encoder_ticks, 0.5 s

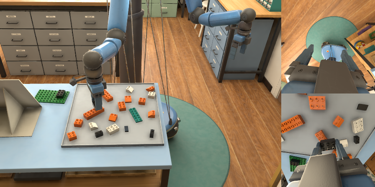R joints 55 21 85 0 -106 -127, 357 -605 941, 0 0 -100, 95 -30 0, 46. L joints 0 21 92 0 -113 0, 551 217 983, 0 0 -100, 0 -100 0, 94. Torso joints 771. Base. Camera 1158 -1093 1698, -58 55 -60, 67 74 2
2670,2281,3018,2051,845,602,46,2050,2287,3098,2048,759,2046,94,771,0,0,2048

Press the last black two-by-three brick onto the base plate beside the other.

2848,2244,3078,2048,822,592,37,2050,2287,3098,2048,759,2046,94,771,0,0,2048
